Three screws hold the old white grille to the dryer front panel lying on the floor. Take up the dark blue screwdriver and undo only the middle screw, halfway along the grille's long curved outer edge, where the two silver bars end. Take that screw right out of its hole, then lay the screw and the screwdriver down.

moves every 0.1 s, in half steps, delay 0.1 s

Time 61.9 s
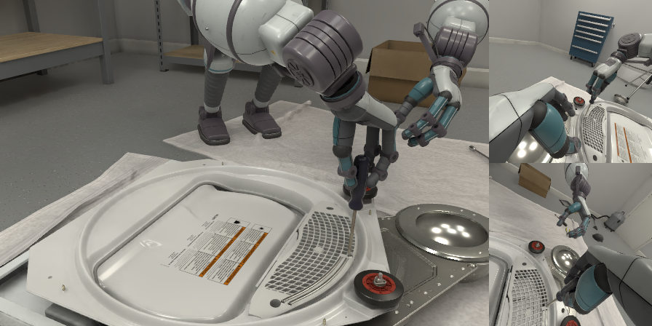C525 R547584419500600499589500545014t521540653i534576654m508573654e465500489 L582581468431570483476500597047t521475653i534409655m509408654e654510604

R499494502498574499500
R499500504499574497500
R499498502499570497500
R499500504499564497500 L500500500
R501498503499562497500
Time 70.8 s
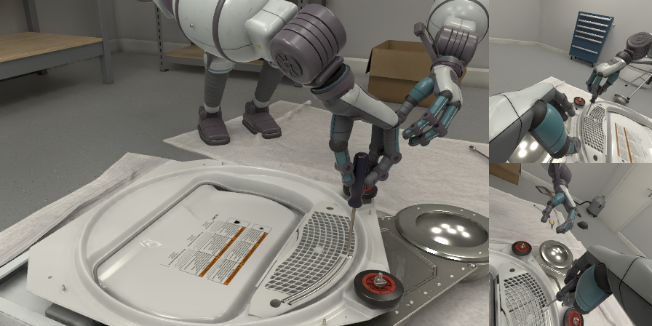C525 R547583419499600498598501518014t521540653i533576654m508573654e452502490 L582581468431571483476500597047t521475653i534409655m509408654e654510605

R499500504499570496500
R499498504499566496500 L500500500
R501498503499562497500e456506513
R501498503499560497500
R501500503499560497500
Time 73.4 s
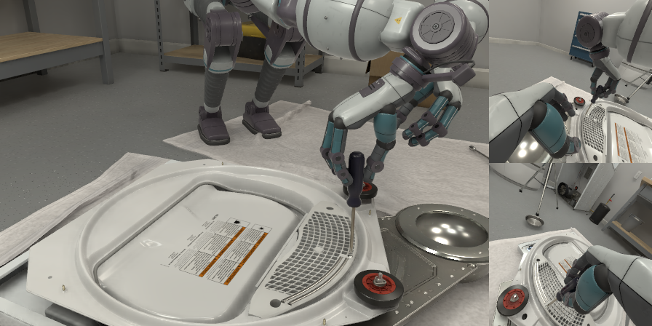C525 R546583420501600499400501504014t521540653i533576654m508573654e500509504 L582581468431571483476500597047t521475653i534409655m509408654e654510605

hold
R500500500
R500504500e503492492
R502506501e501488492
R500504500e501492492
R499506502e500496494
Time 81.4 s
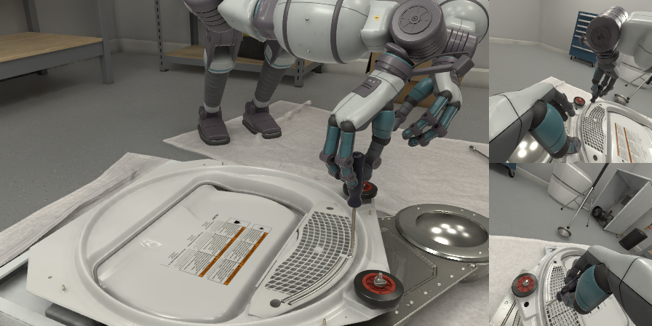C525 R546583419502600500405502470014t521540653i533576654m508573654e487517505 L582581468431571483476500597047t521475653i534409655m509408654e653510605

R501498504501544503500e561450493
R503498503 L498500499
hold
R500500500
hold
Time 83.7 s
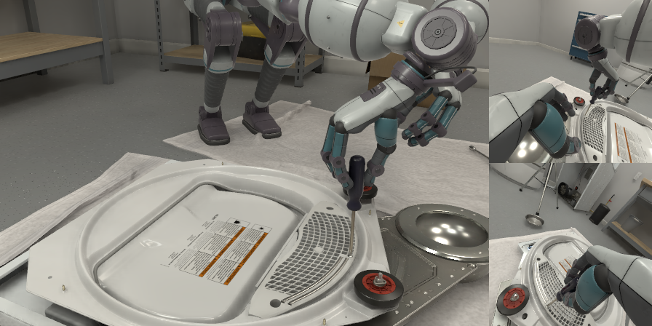C525 R547585420501600500400501504014t521540653i533576654m508573654e502505503 L582581468431571483476500597047t521475653i534409655m509408654e653510605

R503510499
R505510497
R505508497500490500500
R504510499500466500500
R502510501498444499500
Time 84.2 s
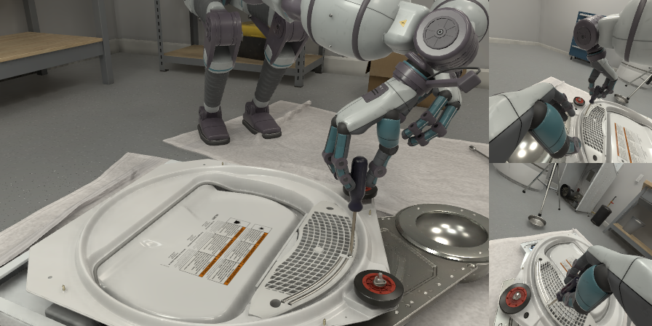C525 R547585419500600500400500499014t521540653i533576654m508573654e503504503 L582581468431571483476500597047t521475653i534409655m509408654e653510605

R499510502498430499500
R499512504501424498500
R499512504501422498500
R499512504499424497500
R501510504499424497500
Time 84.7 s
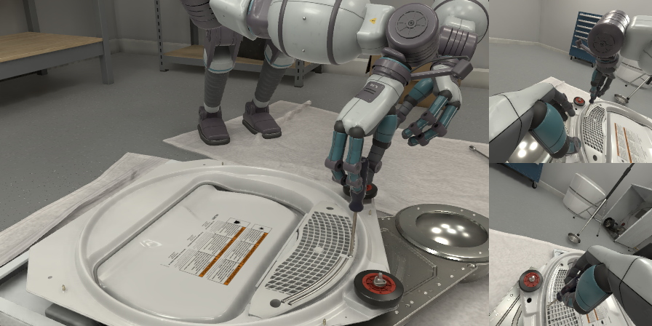C525 R547584418500600499421500439014t521540653i533576654m508573654e479517502 L582581468431571483476500597047t521475653i534409655m509408654e653510605

R499512504501422498500
R499512502501422498500
R499512504501424496500
R499512504503424497500
R499512504503422499500
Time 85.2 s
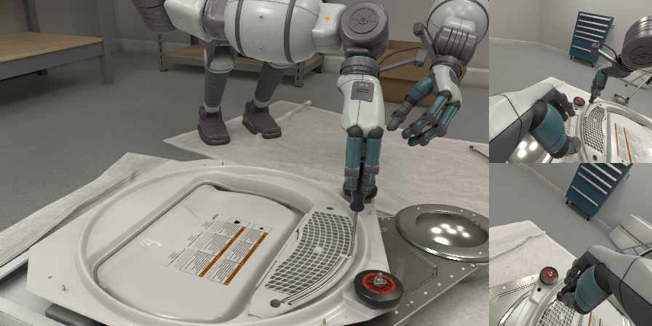C525 R548584418500600499478499402014t521540653i533576654m508573654e454519501 L582581468431571483476500597047t521475653i534409655m509408654e653510605

R499512504501422498500
R499512504501422496500
R497512503503424497500
R497512503503424497500
R497514503503424499500
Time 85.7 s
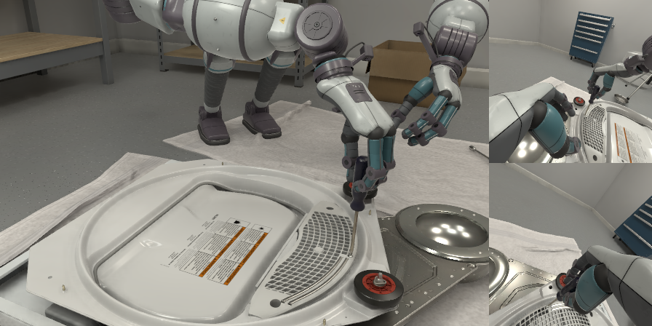C525 R548584419500600499546499411014t521540653i533576654m508573654e437513499 L582581468431571483476500597047t521475653i534409655m509408654e653510605

R497514503503422499500
R496512501503424499500
R496514501503426497500
R497514501503424499500
R497512501502422501500
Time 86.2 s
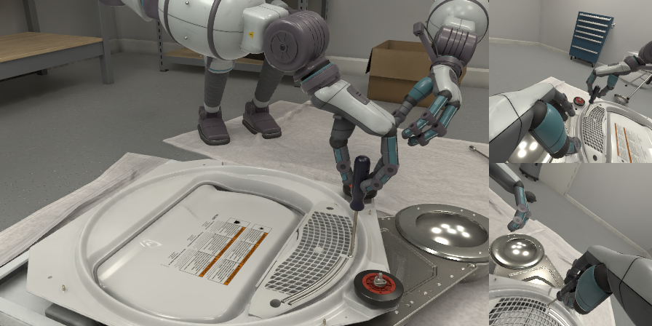C525 R548584419501600499592499460014t521540653i533576654m508573654e434505494 L582581468431571483476500597047t521475653i534409655m509408654e653510605

R499514502502422501500
R497514501502422501500
R499512502502422501500
R499514502501422503500
R499514502501430503500
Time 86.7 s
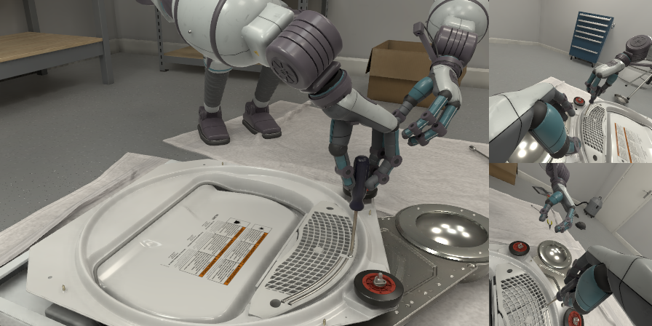C525 R548584418502600499596498529014t521540653i533576654m508573654e452504491 L582581468431571483476500597047t521475653i534409655m509408654e653510605

R499512504501456503500
hold
hold
R499512502501500504500 L500502500
hold
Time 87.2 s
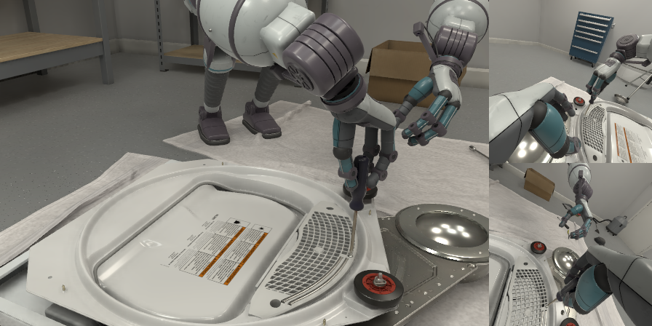C525 R548584419502600500585498553014t521540653i533576654m508573654e470499490 L582581468431571483476500597047t521475653i534409655m509408654e653510605

R499510502 L500502500
R497500501
R497490501499506502500
R499486502500534500500
R499486502500562500500e382524507
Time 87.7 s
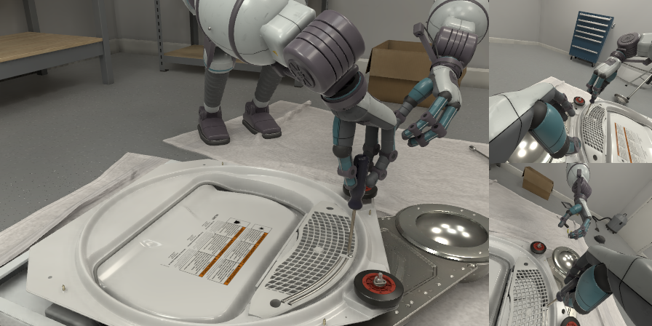C525 R548583419500600500587500549014t521540653i533576654m508573654e468499490 L582581468431570483476500597047t521475653i534409655m509408654e653510605

R497494501500574500500e380522511
R499498502501574498500 L500500500
R499500504499574497500
R499500504499568497500
R501498504499564497500
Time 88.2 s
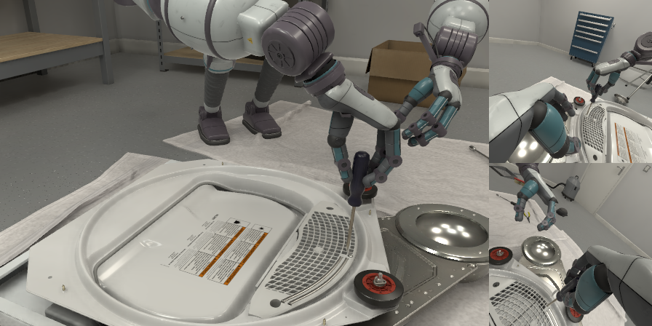C525 R547582419499600500599501486014t521540653i533576654m508573654e441504492 L582581468431571483476500597047t521475653i534409655m509408654e653510605

R501500503499562497500
R499500502499560497500
R501498503499560497500
R500498500498562499500
R500500500498564499500
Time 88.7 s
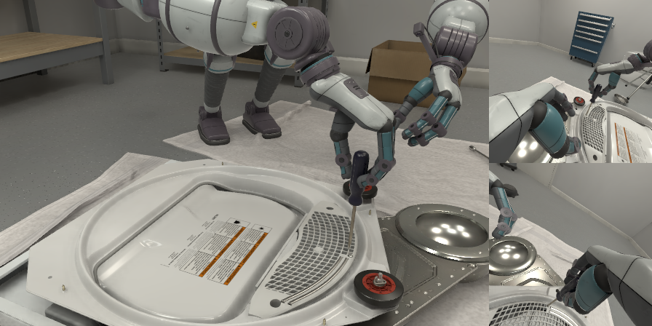C525 R547582419501600500576499435014t521540653i533576654m508573654e432506495 L582581468431571483476500597047t521475653i534409655m509408654e653510605

R502500501498570499500
R499500502497582501500
R502498501499592502500e559544519
R502498501499602502500
R500500500499610502500e607534514
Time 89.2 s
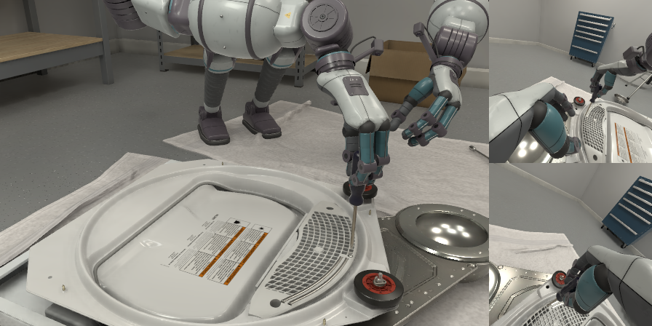C525 R547582419502600500513499401014t521540653i533576654m508573654e438517501 L582581468431571483476500597047t521475653i534409655m509408654e653510605

R501502503499612504500
R500500500499614504500
R501500503501614504500e650496512 L500500500
R499502502501612503500
R502500501501608503500
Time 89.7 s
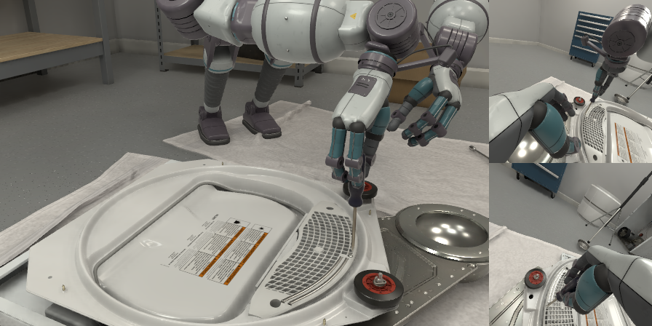C525 R546582419502600499422501437014t521540653i533576654m508574654e469523505 L582581468431571483476500597047t521475653i534409655m509408654e653510605

R501502504503602503500e641440500
R503500505503584503500e614422487
R501498504501564503500e582424483
R499496502501536503500
hold
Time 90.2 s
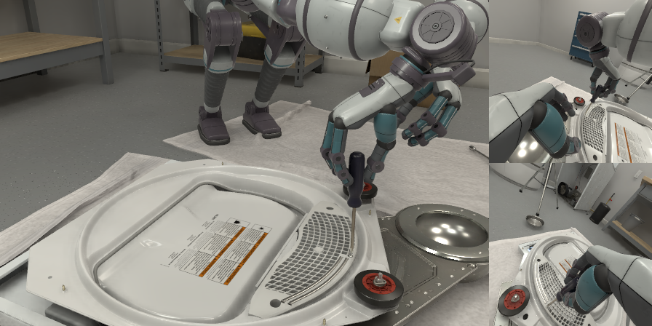C525 R546583420502600498400502508014t521540653i533576654m508574654e500508504 L582581468431571483476500597047t521475653i534409655m509408654e653510605

R499500502
hold
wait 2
R502500501
R501502503
R501504503e497496495
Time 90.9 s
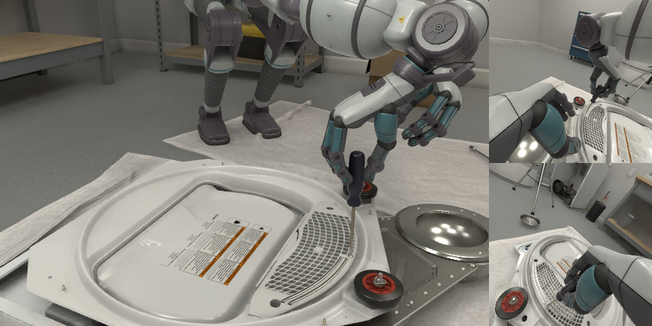C525 R547583420501600499400501510014t521540653i533576654m508573654e503505503 L582581468431571483476500597047t521475653i534409655m509408654e653510605

R501506503e496492492
R500504500e500492494
R500506500e501494496
R498508499e501494496
R500508500e501496498
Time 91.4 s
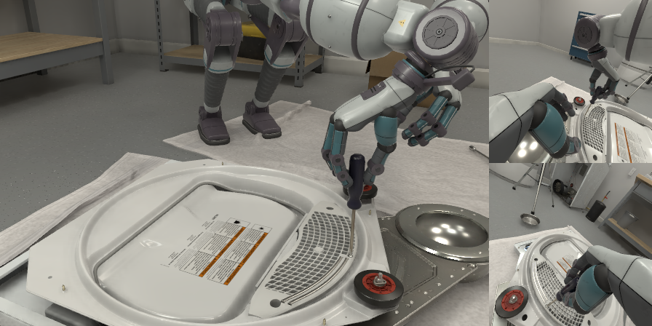C525 R547584420501600499400501510014t521540653i533576654m508573654e502504503 L582581468431571483476500597047t521475653i534409655m509408654e653510605

R500500500e500502500
hold
hold
hold
hold
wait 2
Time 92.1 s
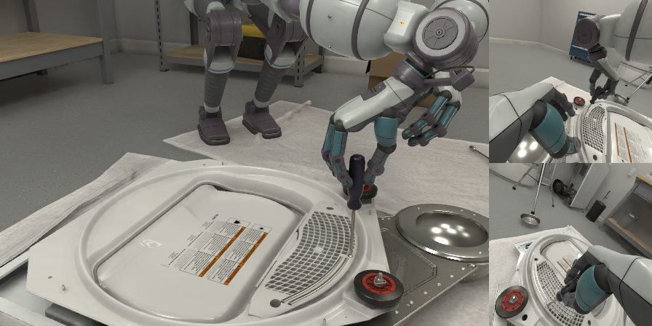C525 R547584420501600499400501510014t521540653i533576654m508573654e502504502 L582581468431571483476500597047t521475653i534409655m509408654e653510605

R500506500
R500510500
R501510498
R502508494
R504510495
R504510495500494500500
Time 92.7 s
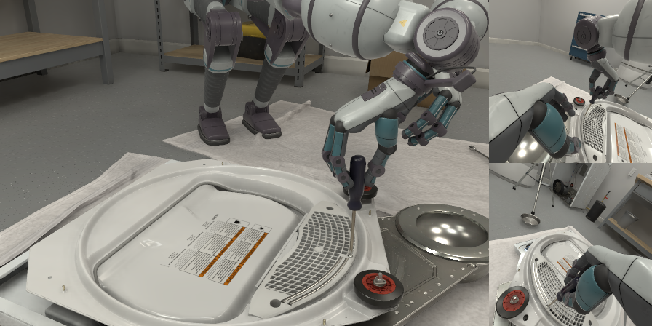C525 R547584419501600499400501510014t521540653i533576654m508573654e504503502 L582581468431571483476500597047t521475653i534409655m509408654e653510605

R501508496500472500500
R501510498498450499500
R500510500498434499500
R499510502500426500500 L500502500
R499510502501422498500
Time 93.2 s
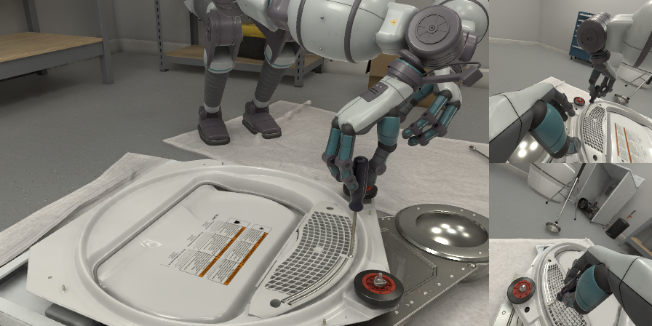C525 R547584419500600499404500472014t521540653i533576654m508573654e492510502 L582581468431571483476500597047t521475653i534409655m509408654e653510605

R499510504501422498500
R499510504499424497500
R499510502499424497500
R499512502501422498500
R499512504503422499500
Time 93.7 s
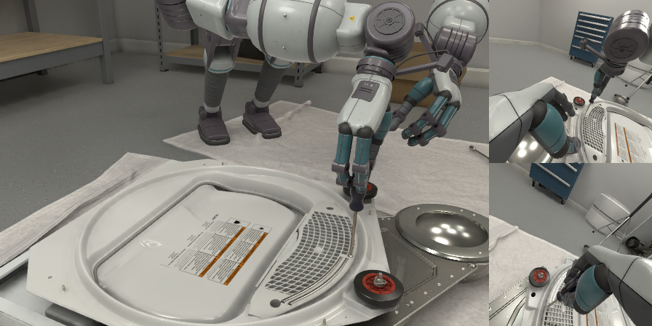C525 R547584418500600499444499417014t521540653i533576654m508573654e466517500 L582581468431571483476500597047t521475653i534409655m509408654e653510605

R499510504501422498500
R499512502501422498500
R499512504501424498500
R497512503503424499500
R497510503503422499500
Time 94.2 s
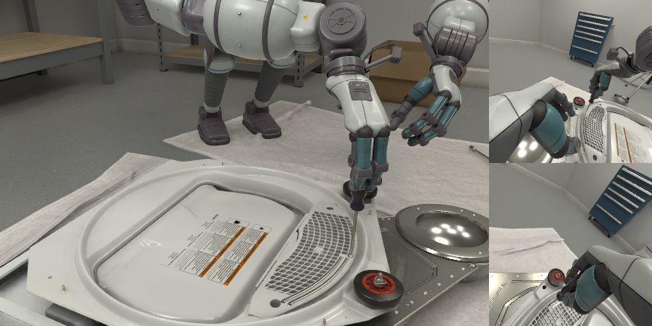C525 R548584419500600499511499401014t521540653i533576654m508573654e444515499 L582581468431571483476500597047t521475653i534409655m509408654e653510605

R497512501503422497500
R497512501503422497500
R496512501503424499500
R496512501503424499500
R496512501503424499500
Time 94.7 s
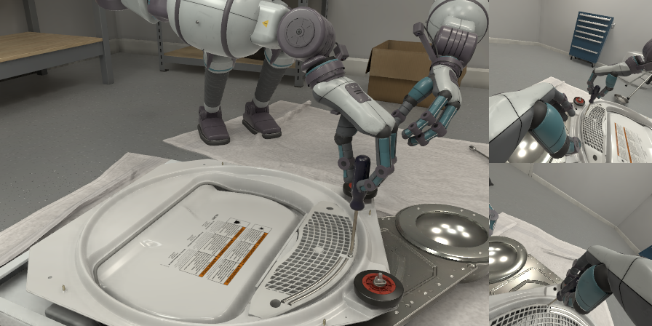C525 R548584419500600499572499431014t521540653i533576654m508573654e433507495 L582581468431571483476500597047t521475653i534409655m509408654e653510605

R496512501505426497500
R498512499504424499500
R498512499502422501500
R499512502500420500500
R497512501501422503500
